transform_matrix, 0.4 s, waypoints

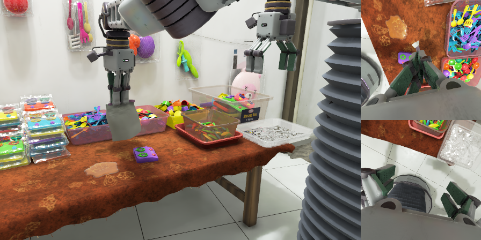R 506 -22 630, 0 0 -100, 0 -100 0, 112. L 776 315 536, 5 1 -100, 98 21 5, 2. Camera -24 567 724, 83 -48 -30, -50 -87 1
right matrix: 1.000 -0.001 -0.002 0.506 -0.001 -1.000 -0.001 -0.022 -0.002 0.001 -1.000 0.630; gripper: 0.112
left matrix: -0.212 0.976 0.052 0.776 0.977 0.212 0.011 0.315 0.000 0.053 -0.999 0.536; gripper: 0.002

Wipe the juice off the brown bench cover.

right matrix: 1.000 -0.001 -0.001 0.506 -0.001 -1.000 -0.001 -0.022 -0.001 0.001 -1.000 0.630
left matrix: -0.194 0.961 0.198 0.797 0.981 0.189 0.043 0.394 0.004 0.203 -0.979 0.527; gripper: 0.004
